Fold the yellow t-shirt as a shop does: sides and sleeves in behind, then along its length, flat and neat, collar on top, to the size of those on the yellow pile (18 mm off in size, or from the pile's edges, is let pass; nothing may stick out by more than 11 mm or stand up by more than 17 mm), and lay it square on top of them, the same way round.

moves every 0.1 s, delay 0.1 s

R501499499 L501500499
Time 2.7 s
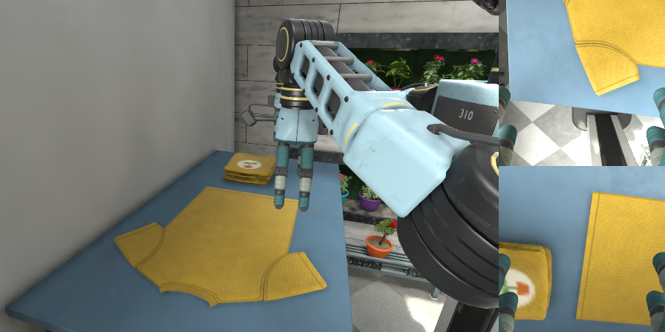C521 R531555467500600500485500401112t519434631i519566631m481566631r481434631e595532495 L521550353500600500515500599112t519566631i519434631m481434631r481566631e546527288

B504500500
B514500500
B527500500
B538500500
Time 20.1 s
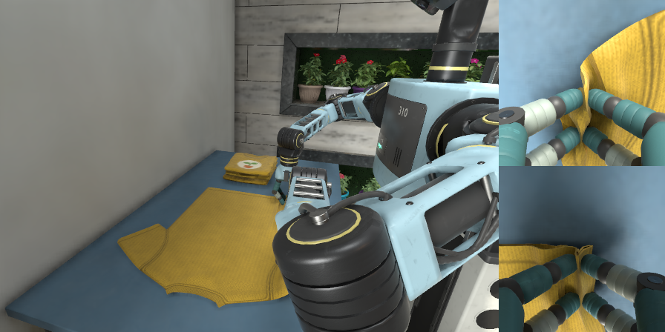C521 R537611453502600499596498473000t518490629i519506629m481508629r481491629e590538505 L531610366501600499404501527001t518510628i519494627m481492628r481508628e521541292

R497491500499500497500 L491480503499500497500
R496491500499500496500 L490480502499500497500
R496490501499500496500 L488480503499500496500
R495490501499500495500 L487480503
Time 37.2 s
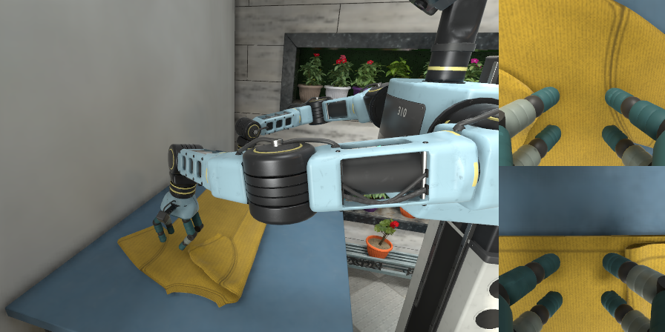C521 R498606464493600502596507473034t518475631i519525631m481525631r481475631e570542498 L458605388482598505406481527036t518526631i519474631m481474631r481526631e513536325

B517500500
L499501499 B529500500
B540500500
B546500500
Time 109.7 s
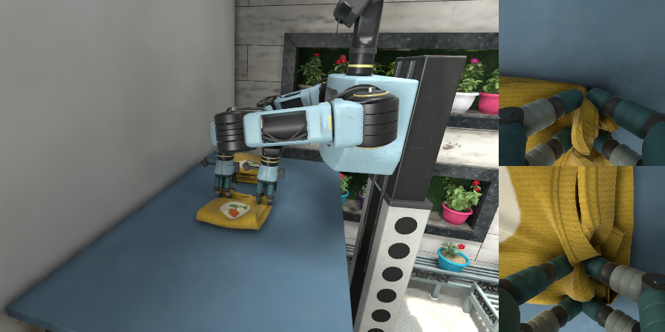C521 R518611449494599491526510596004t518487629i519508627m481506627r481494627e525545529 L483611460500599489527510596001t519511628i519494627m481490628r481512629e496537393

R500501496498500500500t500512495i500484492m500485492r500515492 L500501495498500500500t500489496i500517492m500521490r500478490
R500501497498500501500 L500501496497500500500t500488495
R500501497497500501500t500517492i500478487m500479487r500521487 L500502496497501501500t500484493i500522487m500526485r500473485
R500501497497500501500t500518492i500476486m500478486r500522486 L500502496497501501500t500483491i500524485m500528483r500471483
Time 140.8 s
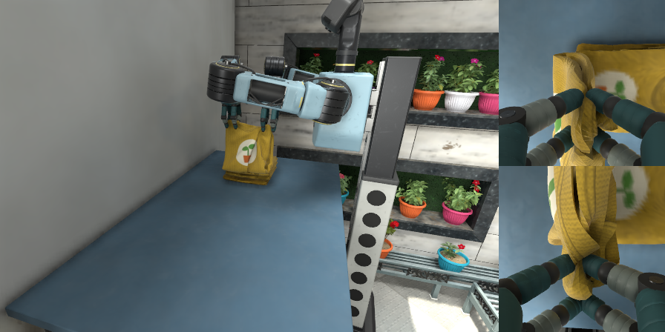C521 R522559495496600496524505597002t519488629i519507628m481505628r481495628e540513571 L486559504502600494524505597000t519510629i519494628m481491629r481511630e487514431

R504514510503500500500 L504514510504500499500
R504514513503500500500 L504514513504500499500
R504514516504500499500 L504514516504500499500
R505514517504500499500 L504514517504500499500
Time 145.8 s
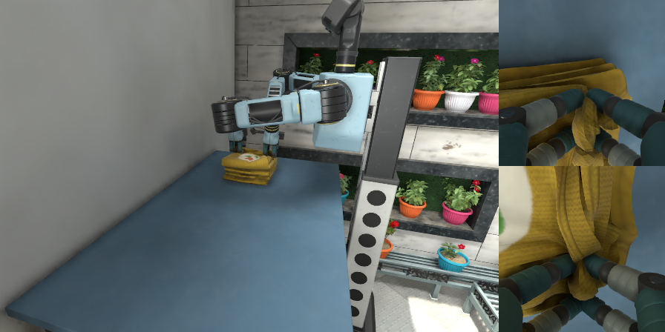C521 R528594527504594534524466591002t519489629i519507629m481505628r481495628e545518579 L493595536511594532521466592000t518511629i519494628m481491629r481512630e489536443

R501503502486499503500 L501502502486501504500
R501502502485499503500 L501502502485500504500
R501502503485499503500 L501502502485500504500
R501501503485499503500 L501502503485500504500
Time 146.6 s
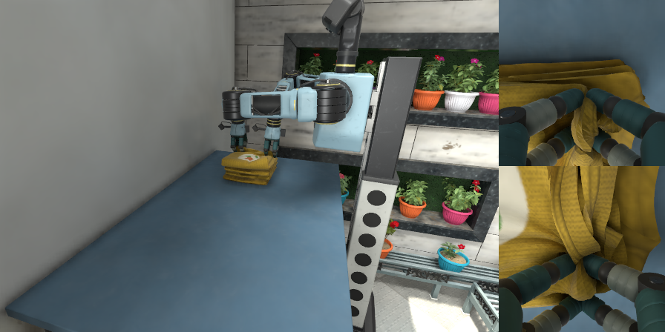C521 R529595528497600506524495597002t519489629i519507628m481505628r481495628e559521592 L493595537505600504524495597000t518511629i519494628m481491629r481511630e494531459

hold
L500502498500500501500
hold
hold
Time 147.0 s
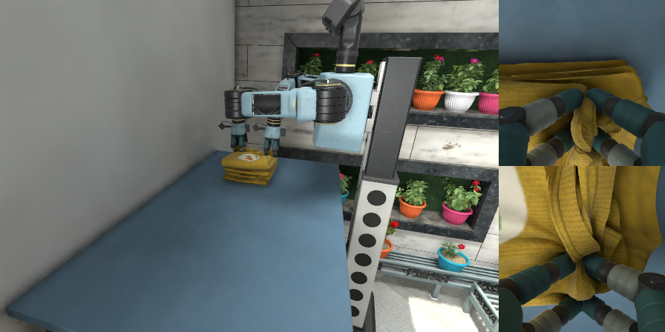C521 R528595528497600504524496597002t519489629i519507628m481505628r481495628e560521593 L493595537504600502524497597000t518511629i519494628m481491629r481511629e495531460

hold
R500502499499500500500 L500503499499500501500
R501502499498500500500t500517492i500476485m500477486r500523486 Lt500483491i500524485m500528483r500472483
R501502499497499500500t500516493i500478487m500479488r500521488 L500503500498500501500t500484492i500522487m500526485r500473485
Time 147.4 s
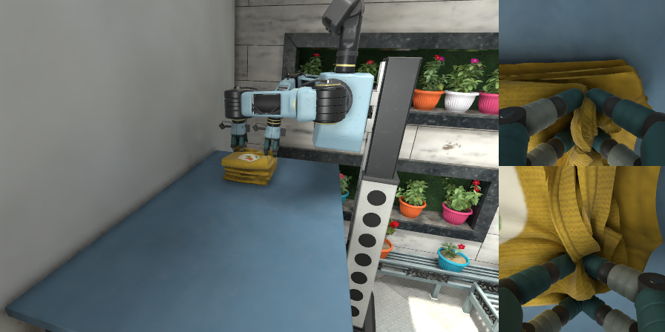C521 R528595528497600504525497597002t519489629i519507628m481505628r481495628e560521593 L493595537504600502524497597000t518511629i519494628m481491629r481511629e495531460

R501502500497499500500t500513494i500482490m500483491r500517491 L500503500497500501500t500486493i500519489m500523487r500476487
Rt500510496i500486493m500487493r500513493 L500503500t500489495i500515492m500519490r500480490
R501502501498500500500t500509497i500488495m500490495r500510495 L500503500t500490496i500514493m500517491r500482491
R501502500498500500500t500506498i500493497m500494497r500506497 L500503500498500501500t500493498i500509497m500513495r500487495
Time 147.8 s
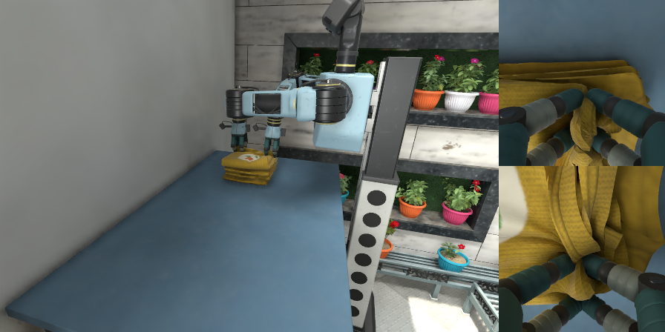C521 R529595528496600501524500597003t519488629i519507628m481505628r481495628e561521594 L493595537503600499524500597001t518511629i519494628m481490630r481511630e496531461

R501502501t500500501i500502501m500503501r500497501 Lt500500501i500498501m500502499r500497499
R501502501498500500500t500496501i500508502m500510502r500490502 L501503501t500505501i500491502m500495501r500504501
R501502502t500494501i500510502m500511502r500488502 L500503501499500501500t500507501i500488502m500493501r500506501
R501502502t500494501i500511502m500509502r500488502 L501503501499500500500t500507501i500488502m500492501r500506501
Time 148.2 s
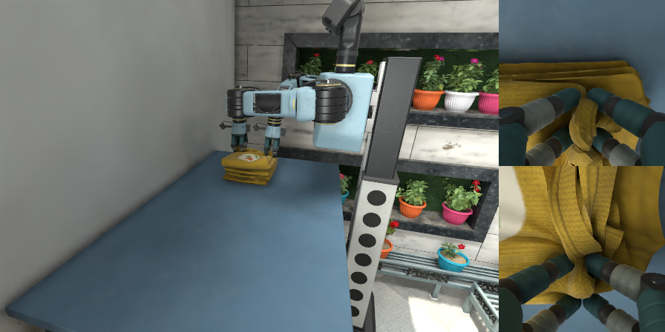C521 R529595528496600499524502597011t519485630i519513630m481513630r481488630e563522595 L493595538503600498524502597010t518515630i519488630m481487630r481515630e497531463

R501502502499500500500t500494501i500510502m500506501r500489502 L501502501499500500500i500489502m500492501r500507501
R501502502499500500500t500495501i500509502r500491502 L501502501499500500500i500490502m500492502
R501503502t500494501i500508501m500504500r500492501 L501502501499500501500t500502501i500490502m500491502r500505501
R502503502498500500500t500494501i500507501 L501503502499500501500t500502500i500491502r500501500
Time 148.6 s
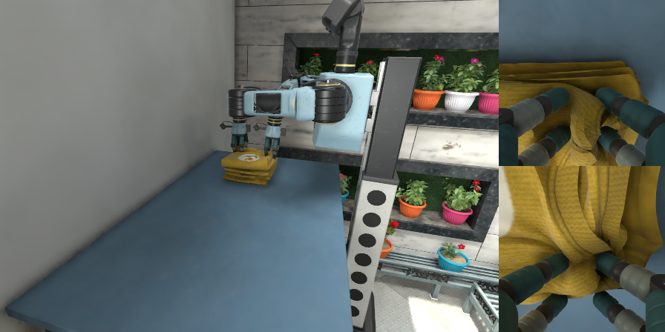C521 R529596529495600498524503597023t519481631i519520631m481518631r481478632e565522596 L493595539503600496524503597022t518519631i519481631m481482631r481521631e498531465

R502503502t500494501i500507501m500503500r500496500 L501503502499500501500t500502500i500491501m500491501
R502503502 L501503502499500500500i500492501
R502503503499500499500t500495501i500506501r500499500 L501503502499500500500
Rr500500499 Li500495501m500494501
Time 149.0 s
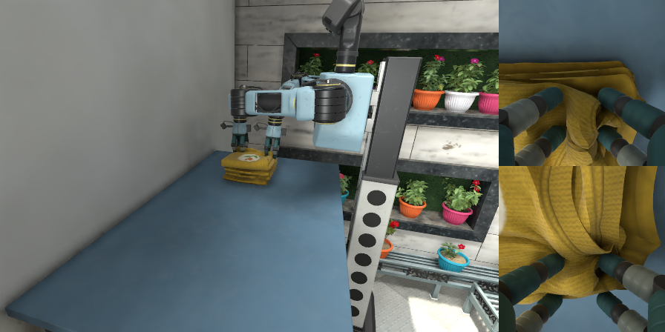C521 R529596530495600496524505597027t519478631i519521631m481521631r481474632e567522597 L494596540502600494524505597028t518521631i519476631m481478631r481521631e499531467

Rt500502500i500499500m500496500r500505499
Rt500507498i500492498m500491498r500511497 Li500497502m500496502
Rt500511497i500487496m500486496r500516496
Rt500510497i500487496m500488496r500514496 Li500498501m500497502
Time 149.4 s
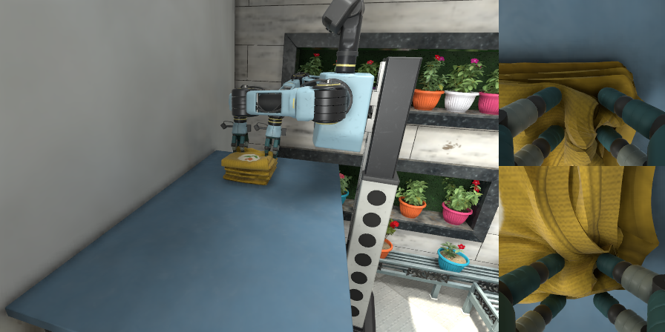C521 R529596531495600496524505597019t519482630i519516629m481514629r481483629e568523598 L494596540502600494524506597029t518521631i519476632m481477631r481521631e500531468

Rt500506498i500492498m500495498r500506498 Li500499501
Rt500503500i500498500m500500501r500500501 Lm500497501
Rt500501501i500501501m500504502r500496502 Li500500501m500497501
Ri500502501m500505502r500495502
Ri500501501 Lm500498501
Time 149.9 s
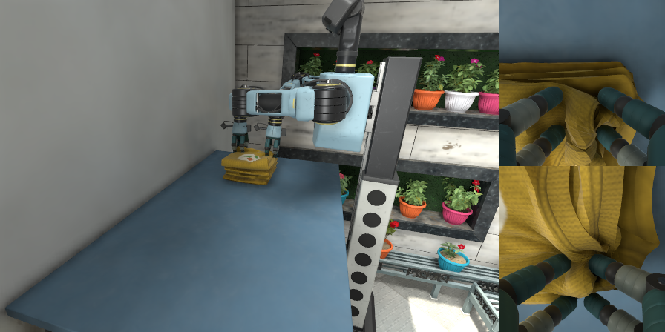C521 R529596531495600496524505597013t519484630i519513629m481511629r481487629e568523598 L494596540502600494524506597028t518521631i519477632m481478631r481521631e500531468

Rt500501500i500502501m500503501r500497501 Li500501500
Rm500503501r500497501
Rt500500501i500502501 Lt500503500i500498500m500495501r500503500
R501502502t500498501i500504502m500504501r500496501 L501503501i500497500m500494501
R501502503t500494501i500509502m500508501r500493501 L501503502t500505500i500494499m500491500r500505500
R501502504t500490501i500512502m500511501r500490501 L502503504m500491500
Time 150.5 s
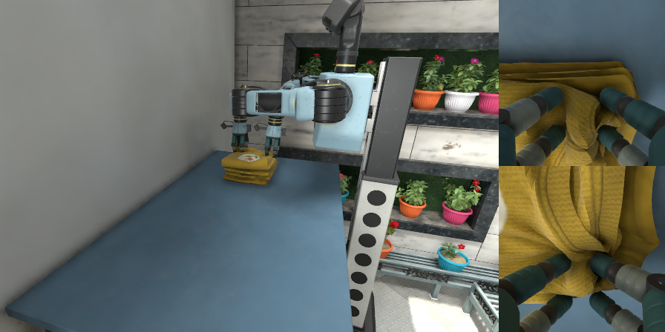C521 R530596531495600496523505597015t519483631i519514630m481516630r481483630e568523598 L494596540502600494523506597031t518523631i519476631m481477631r481523631e500531468

R502502505r500492501 L502503504t500505500i500493500m500489500r500505500
R502502504t500489500i500515501m500508500r500490500 L502503504i500494500m500490500
R502503504t500489500i500516501m500506500r500493500 L501503503t500504500i500493500m500490500r500504500
R501503503t500489500i500518501m500505500 L501502502m500491500
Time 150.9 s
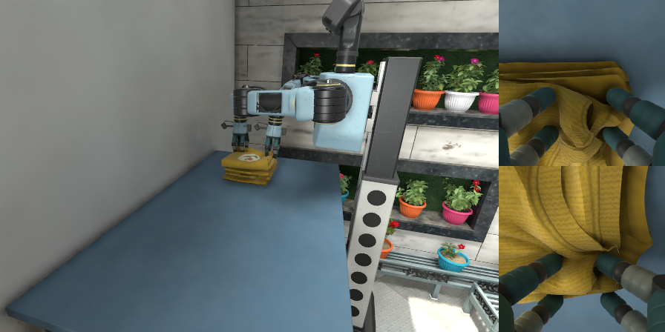C521 R530596532495600496524505597032t519474631i519523630m481526631r481473631e570523599 L494596542502600493523506597043t518528631i519470631m481470631r481528631e502531470

R501502503t500489500i500516500m500505500r500496500 L501502502t500503500i500495500m500491500r500503500
R501502502i500511500 L501502501m500493501
R501501502t500492500i500502500m500504500r500497500 L501502501t500502500i500497501m500494501r500503500
Rt500494501i500495500r500497500 L501502501
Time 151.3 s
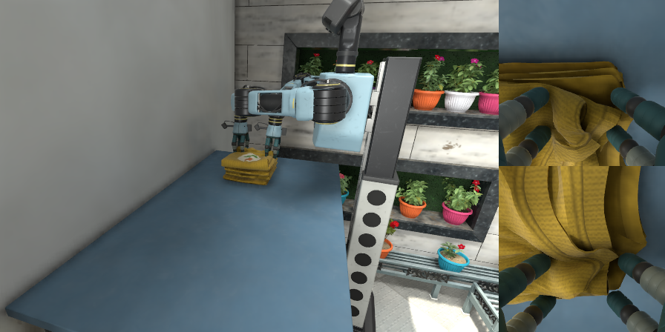C521 R530596534495600496524506597056t519466630i519539631m481530631r481469631e571523599 L494596543502600493524506597050t518531631i519466630m481465630r481530631e502531471

R501501501t500502501m500495500r500504500 Lt500501500r500502500
Rt500509500i500489499m500488498r500512498 L501502500t500501500m500498501
Rt500514498i500484497m500481495r500519496 L501502500i500500501
Rt500513498i500486498m500484496r500516497 Li500501501m500500501
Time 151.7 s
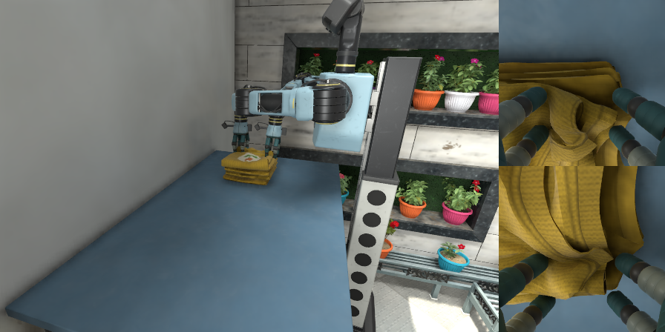C521 R530596534495600495524506597048t519468631i519531630m481525630r481473630e572523599 L495596543502600493524506597053t518533631i519464631m481463631r481532631e503531471

Rt500509499i500492499m500492499r500509499 Li500502500
Rt500505500i500498501m500498501r500502501 Lm500501500
Rt500503501i500502501m500502502r500499502 Li500503500m500502500
Rr500497502
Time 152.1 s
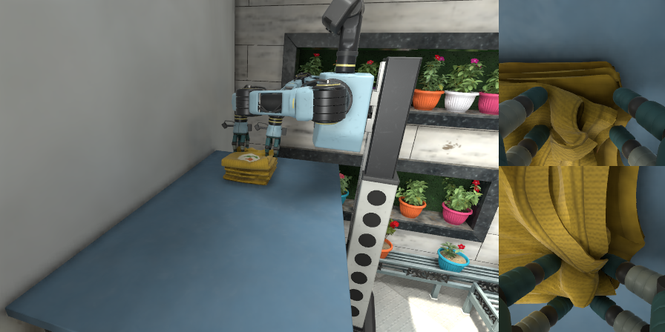C521 R530596534495600495523506597031t519476630i519523630m481516629r481483630e572523599 L495596543502600493524506597052t518533631i519465631m481464631r481532631e503531472

Ri500503501m500502502 Li500503500m500502500
Rt500502500m500502501r500498501 Li500503500m500503500
Ri500502501m500502501r500498501
Ri500502500 Li500504500m500504500
Ri500502500r500498500
Rm500502500r500498500 Lm500505500
Rt500501500 Li500504500
Lm500505500
R501501501 L501501500m500505500
R501497501502501499500i500501500 L501498500503500499500m500506500
R501493501504501499500m500501501r500498501 L501493501505500499500t500501500i500503500m500505500r500501500
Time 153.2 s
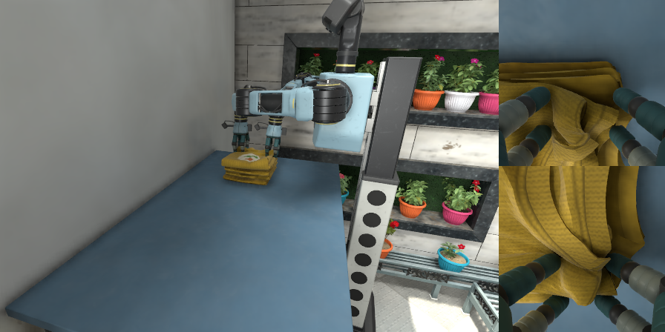C521 R530596534495600495523506597035t519475631i519526631m481519630r481481630e572523600 L495596543502600493524506597050t518533631i519467631m481466631r481532631e503531471

R501489501506500499500t500499501i500503501m500504501r500495501 L501489501507500498500
R501485500507500498500t500496501i500504501m500509501r500491501 L502485501507500498500t500501500i500500499m500502500r500502500
R502483500507500498500t500490500i500507500m500514500r500487500 L501483499507500498500t500501500i500498500
R502481499507500498500t500494500i500503500m500509500r500492500 L501481499507500498500t500502500i500495500m500496500r500503500
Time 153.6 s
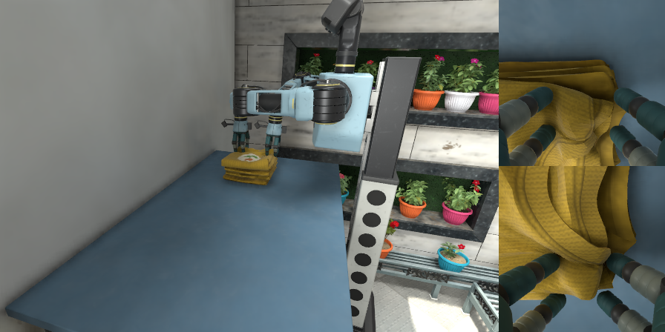C521 R530593535496600501524500597040t519473631i519529631m481524631r481475631e569520598 L495593544503600499524500597049t518534631i519469631m481469631r481534631e500530468

R501481499508500498500t500493500i500506500m500509500r500491500 L501480499507500498500t500502500m500495500
R500479499508500498500t500495500i500505500m500507500r500493500 L501479499508499498500t500504500i500495500m500493500r500504500
R500478499508501498500t500495500i500506500m500506500r500494500e487482490 L501478499508500498500
R500478499507501498500e489484491 L500478498507500499500
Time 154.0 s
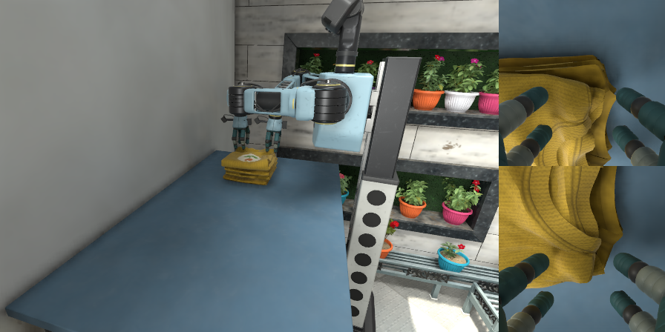C521 R531588535498600508524493597053t519465631i519534631m481534631r481466631e567518597 L495588544505600506524493597055t518536631i519464631m481465631r481536631e497528465

R501484499505500499500i500502500 L500484498505500499500
R501491499 L501490499
R501496499502500500500
hold
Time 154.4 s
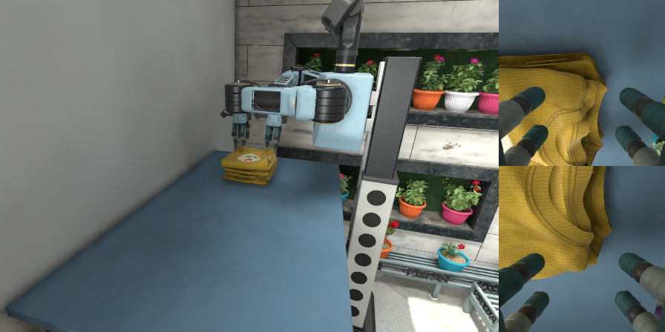C521 R531582535500599514524487596059t519462631i519538631m481537631r481463631e564514595 L495582544506599512523487596059t518538631i519462631m481462631r481538631e495526461

hold
hold
hold
R501500499
R500500499 L500500498
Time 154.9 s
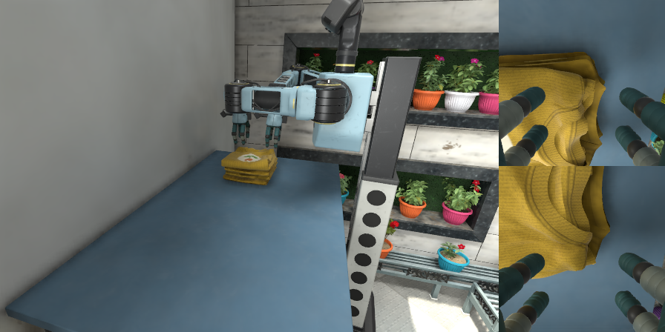C521 R531582535500599514524486596059t519462631i519538631m481537631r481462631e564513594 L495582544506599512523487596059t518538631i519462631m481462631r481538631e495526461

R500500498
R500500498 L500500497
hold
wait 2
R501499498t500499500i500501500m500502500r500499500 Lt500501500i500498500m500499500r500501500
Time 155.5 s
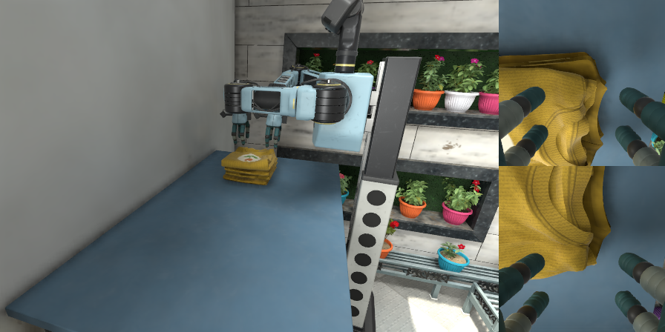C521 R530582535500599514524486596059t519462631i519538631m481537631r481462631e563513594 L495582544506599512523487596060t518538631i519462631m481462631r481538631e495527461

R500495495499500500500t500497500i500503500m500504500r500497500 L499495496t500503500i500497500m500497500r500503500
R499491492t500494500i500506500m500506500r500494500 L497491492499500500500t500505500i500494500m500494500r500506500
R497488489498500500500 L496487489498500501500r500505500
R497487487498500501500t500495500i500506500m500505500r500494500 L495486487t500505500i500494500m500495500r500505500
R497487486497500501500t500496500m500504500r500495500 L495486487497500501500t500504500m500496500r500504500
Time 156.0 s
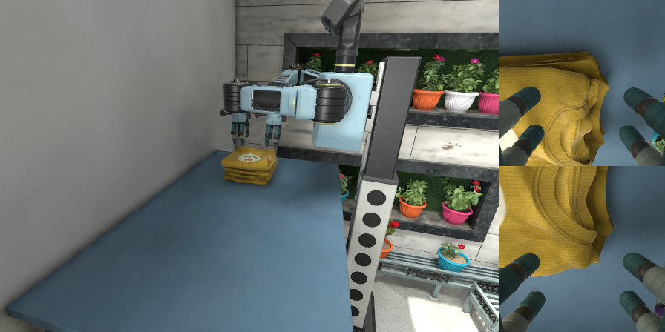C521 R530580533500599513524487596070t519457631i519543631m481543631r481458631e562512593 L494580542506599511523488596069t518543631i519457631m481457631r481543631e494525459

R497487487t500495500i500506500m500506500r500494500 L495486487t500506500i500494500m500494500r500506500
R497487487497500500500 L495487487497500500500
R497487487497500500500t500494500i500506500m500506500r500494500 L495487487497500500500t500505500i500494500m500494500r500506500
R496487487 L495487487t500504500
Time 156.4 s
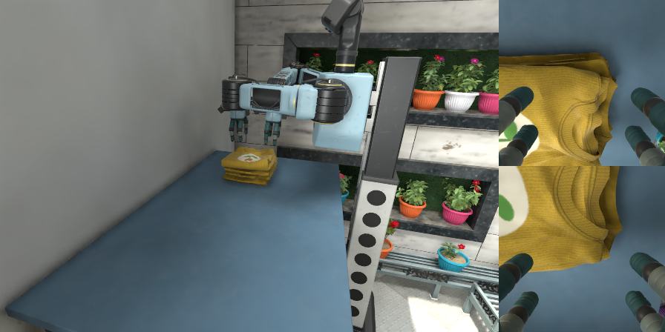C521 R529576529499599510524490596081t519452631i519548631m481548631r481452631e561511592 L492576538505599509523490597081t518549631i519452631m481452631r481548631e493523457

R496487487497500501500t500494500i500506500m500506500r500494500 L496487487497500501500t500505500i500494500m500494500r500506500
R497488487 L496488487t500504500
R497488487497500501500t500495500i500506500m500506500r500494500 L496489487497500501500t500505500i500494500m500494500r500506500
R497489487 L495489487t500504500
